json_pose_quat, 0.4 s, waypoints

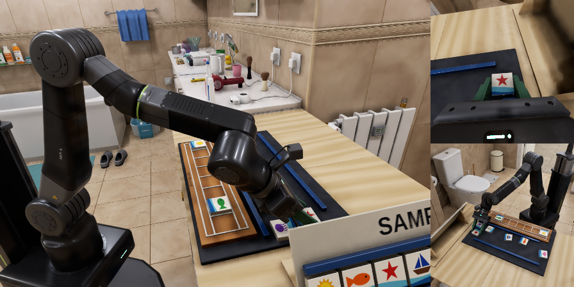R 705 47 28, 64 30 -71, 42 -91 0, 47. Base. Camera 663 -418 430, -28 85 -45, 96 28 -6
{"arm": {"position": [0.705, 0.047, 0.028], "rotation": [0.081, -0.903, -0.199, -0.371], "gripper": 0.047}, "base": [0.000, 0.000, 0.000]}

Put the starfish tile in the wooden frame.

{"arm": {"position": [0.705, 0.047, 0.040], "gripper": 0.037}}
